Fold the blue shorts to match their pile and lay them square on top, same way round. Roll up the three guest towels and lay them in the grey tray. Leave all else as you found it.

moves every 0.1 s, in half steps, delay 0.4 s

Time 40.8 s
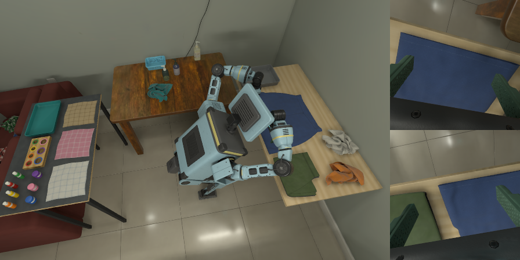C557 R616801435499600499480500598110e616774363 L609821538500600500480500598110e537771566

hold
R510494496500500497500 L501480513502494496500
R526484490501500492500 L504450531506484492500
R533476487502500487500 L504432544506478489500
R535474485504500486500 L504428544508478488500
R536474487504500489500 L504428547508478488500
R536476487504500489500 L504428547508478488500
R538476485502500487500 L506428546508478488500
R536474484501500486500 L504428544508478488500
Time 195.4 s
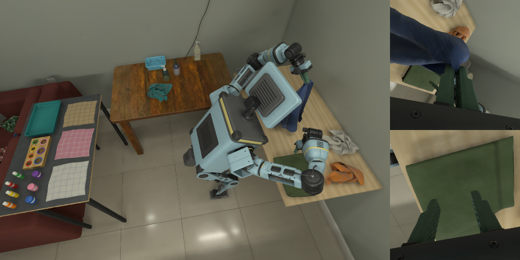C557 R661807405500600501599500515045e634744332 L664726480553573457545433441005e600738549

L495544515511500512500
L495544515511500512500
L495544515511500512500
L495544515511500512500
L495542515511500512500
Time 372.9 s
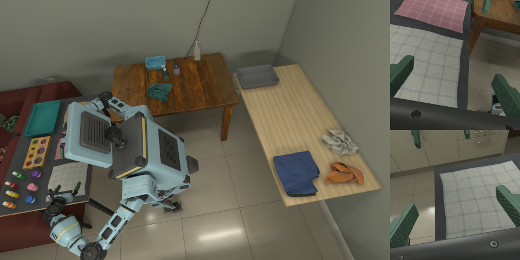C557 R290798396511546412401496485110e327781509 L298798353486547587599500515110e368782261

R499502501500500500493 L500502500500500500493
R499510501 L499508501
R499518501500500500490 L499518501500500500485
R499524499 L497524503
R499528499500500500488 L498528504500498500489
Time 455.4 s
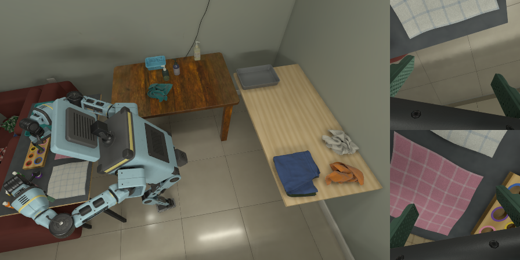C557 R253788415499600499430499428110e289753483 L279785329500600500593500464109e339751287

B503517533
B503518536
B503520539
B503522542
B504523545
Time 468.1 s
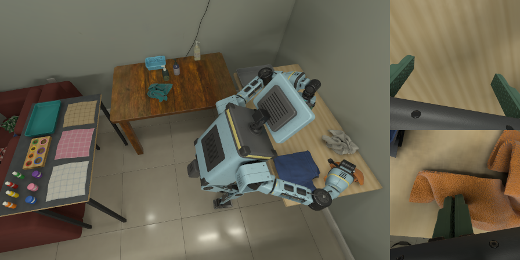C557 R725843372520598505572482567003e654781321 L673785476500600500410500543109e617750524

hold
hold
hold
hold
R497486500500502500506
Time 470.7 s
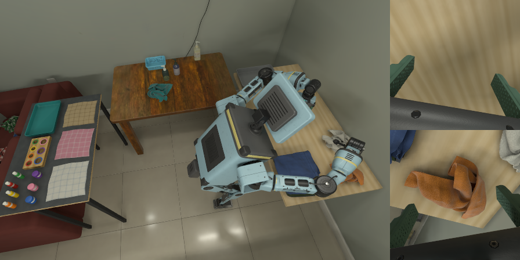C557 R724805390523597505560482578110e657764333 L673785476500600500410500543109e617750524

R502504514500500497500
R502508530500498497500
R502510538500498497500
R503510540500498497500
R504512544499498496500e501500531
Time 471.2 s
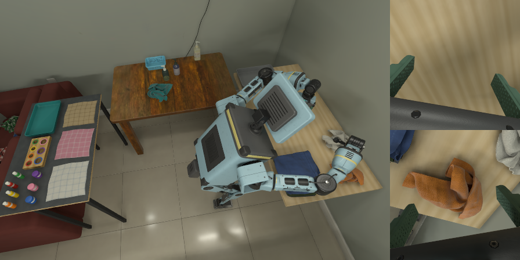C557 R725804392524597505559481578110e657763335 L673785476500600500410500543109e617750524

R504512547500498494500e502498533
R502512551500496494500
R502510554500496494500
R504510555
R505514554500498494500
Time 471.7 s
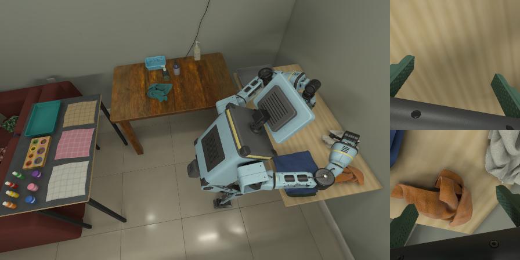C557 R725807403527596505557480579110e658764343 L674785476500600500410500543109e617750524

R504514555500496494500
R504514553500496494500
R504512553
R504512550499498496500
R503510546500496494500e492500545
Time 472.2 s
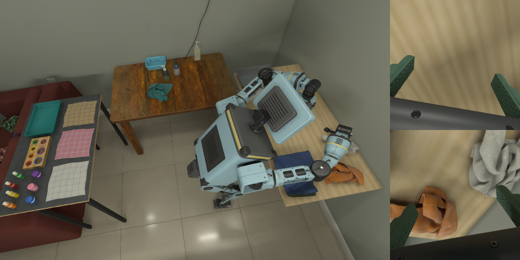C557 R726811418532595506554477581110e658766355 L674785476500600500410500543109e617751524

R503510543
R503510537500498497500
R501512531499498496500
R502502517
hold
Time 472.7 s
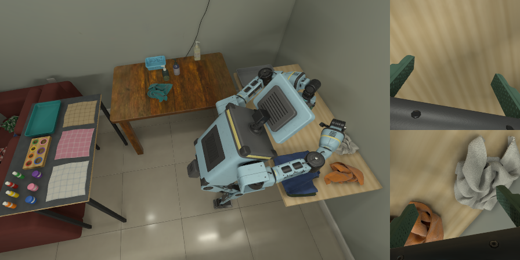C557 R727814432535593508550474583110e656768369 L674784476500600500410500543109e617751524

R500500500
hold
R499500499500500500496 L499500501
R491498487500500503500 L494500505
R483496472498500507494 L490500509
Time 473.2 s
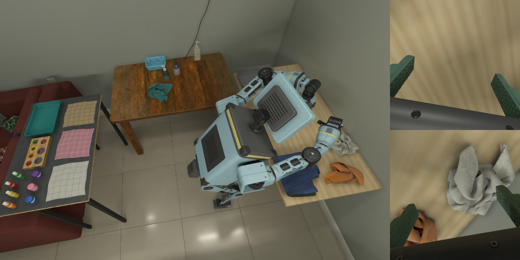C557 R727815437537593508549474583110e654769376 L673785476500600500410500543109e617750524

R478492463498498510500 L485500513
R473492460499498511494 L483500517
R469492456498498513500 L480498520
R468492451495498512493 L479498519
R468492451495500512500e503490446 L479500519
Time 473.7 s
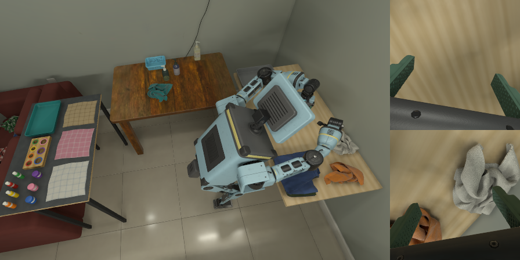C557 R725815433534594507550476583100e656768372 L672785478500600500410500543109e616751526

R468492451498500513494e503488446 L479500521
R469494456498498513500 L480500520
R471494459498498513496 L482500516500502500500
R475494463496500511500 L484502515
R479494468497500508500 L487500512
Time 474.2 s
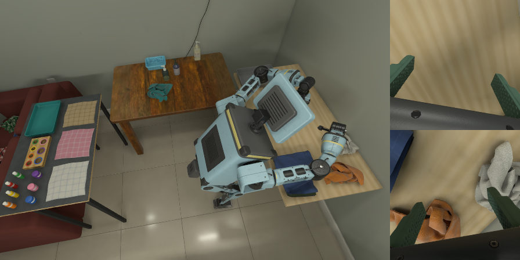C557 R716812420523597505551484585081e658766357 L666784483500600500410500543109e611752531

R487496482 L492500509
L497500503
hold
hold
B501501500
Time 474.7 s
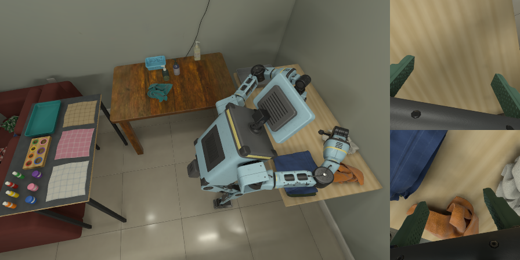C557 R709811410515599502551490585077e658765345 L662784487501600500410501544109e606753536

B503505500
B506510500
B509516500
B511521500
B514525501
B516528501
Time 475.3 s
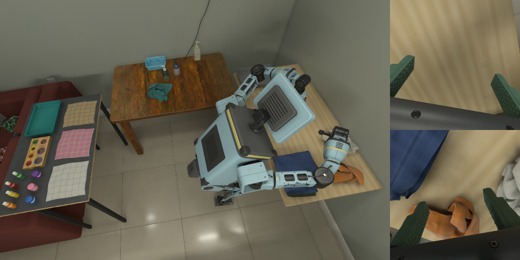C557 R710811411514599503551490585077e659765346 L662784488500600500410500544109e606753537

B517531500
B519534500
R500500500 B520535500
B520536501
B520535501
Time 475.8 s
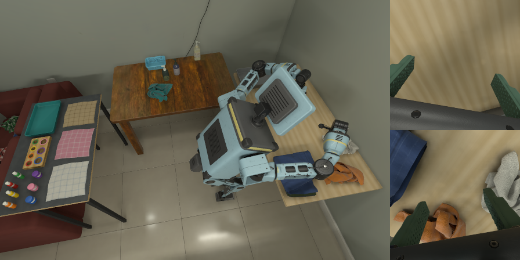C557 R714811424514599503551490586077e664765359 L667784501500600500410500544109e611753550

B519534500
B518533500
B517530500
B515526501
B512522501
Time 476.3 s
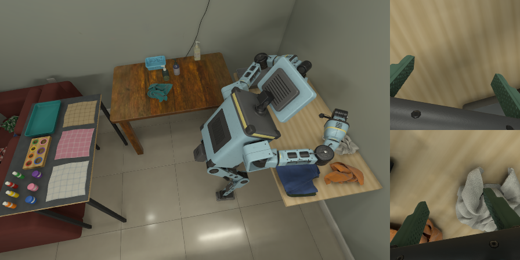C557 R722811445514599502551491586077e671765380 L674785522500600500410500544109e618753571

B510518500
B507514500
B505508500
hold
hold
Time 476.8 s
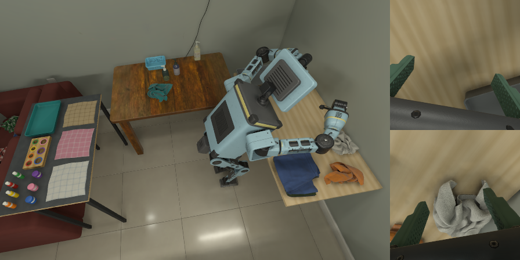C557 R729811463514599502551491586077e678765399 L681785541500600500410500544109e625753590

hold
hold
hold
hold
hold
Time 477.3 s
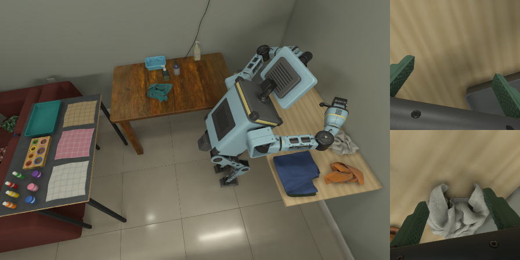C557 R730811466514599502551491586077e679765401 L682785544500600500410500544109e626753592

hold
hold
R490492495 L500500497500504500500
R481486487500498503500 L500500494500510500497
R477480483 L502500493500512500500
R474480483498498504500 L502500493500514500500e503492495
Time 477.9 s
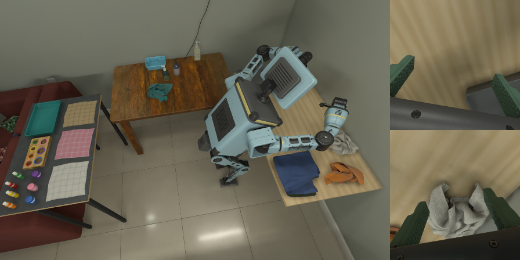C557 R730811466514599502551491586077e679765401 L682784544500600500410500544109e626753592

R470478481498498504500 L502500493500516500500
R467476481500496506500 L502500490500516500495
R467472478500496506500 L502500490500516500500
R466472477500498506500 L502500490500518500497
R463472476498498507500 L502500490500518500500
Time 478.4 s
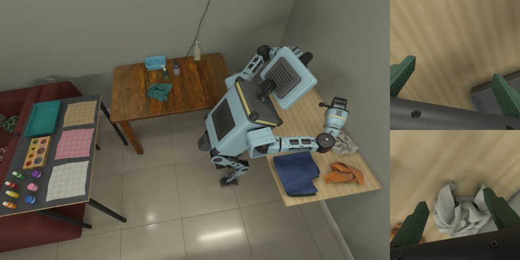C557 R725807463512599502550492586077e679763396 L682785542500600500414500551106e627752591

R463472476 L502500490500518500497
R465472478498496504500 L502500490500518500500
R466472477498496507500e491484478 L502500490500518500497
R466472479e490484477 L502500490500516500500
R467474478500498506500e490486477 L503500492500516500500
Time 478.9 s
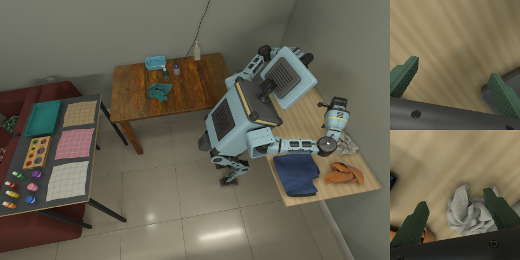C557 R716800457507600502548495588077e677761388 L683784540500600500424501565098e628752590

R469476480e487476477 L503500492501516501500
R473478481498498504500e486468481 L502500493501514501496
R475480484498498504500e490478485 L502500493500512500500e499490496
R479484489498498504500e492490488 L500500494500510500500
R488490492500498503500
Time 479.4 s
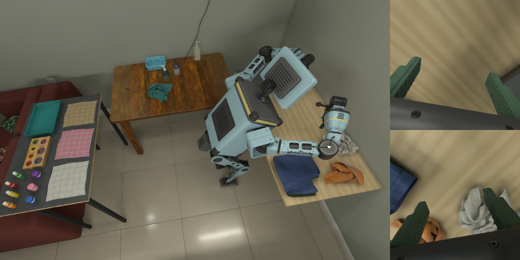C557 R705791450503600501545498589077e674755380 L684784537500600500437500578092e631752588

hold
hold
hold
B498500500
B493501500
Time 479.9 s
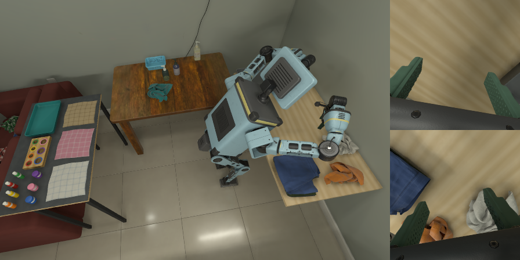C557 R700787447500600500544500590077e672752377 L684784535500600500444500583088e631751587

B487502500
B479503500
B472505500
B465506500
B459506500
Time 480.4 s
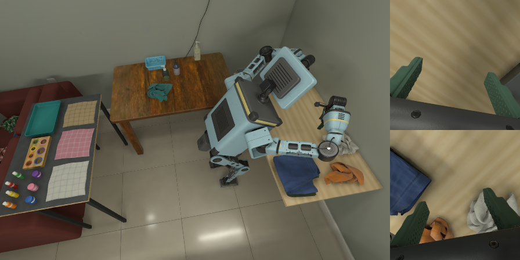C557 R699787447500600500544500590077e671752377 L682785535499600500444500583088e630751587

B454507500
B449508500
B444509500
B440510500
B437510500
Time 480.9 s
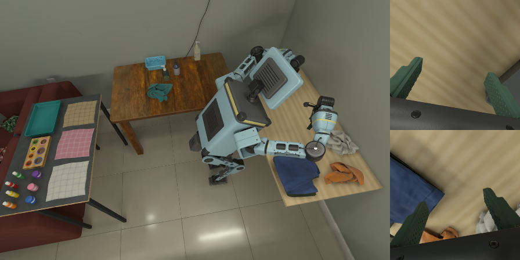C557 R680787447500600500544500590077e654752377 L663785535499600500444500583088e613751587

B434510500
B432511500
B431511500
B430511500
B431511500
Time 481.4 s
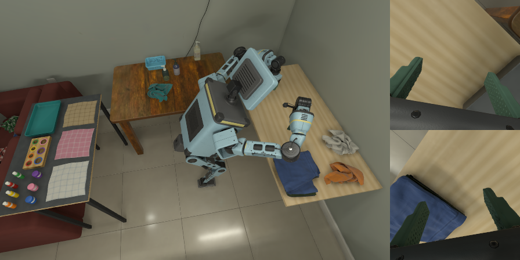C557 R647787446500600500544500590077e622752377 L630785535500600500444500583088e581751587

B432511500
B433511500
B436510500
B439510500
B443509500
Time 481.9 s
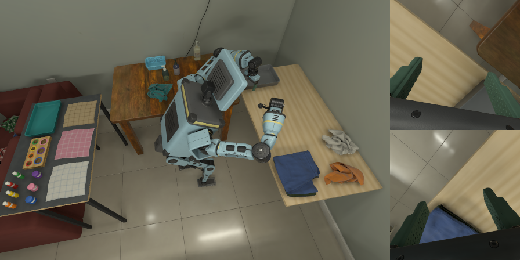C557 R608787446500600500544500590077e583752377 L591784535500600500444500583088e542751586

B447508500
B453508500
B458507500
B463506500
B470505500
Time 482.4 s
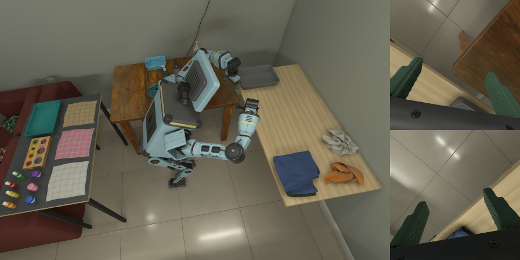C557 R573787446500600500544500590077e547752377 L556784535500600500444500583088e506751586

B477504500
B484502500
B491501500
hold
hold
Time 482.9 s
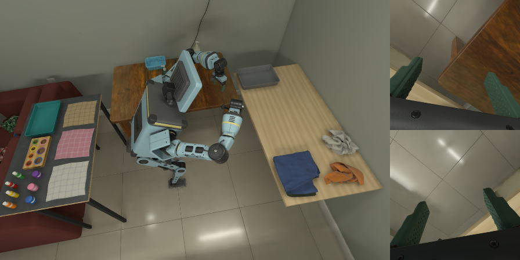C557 R551787446500600500544500590077e523752377 L534784535500600500444500583088e482751586

hold
hold
hold
hold
hold
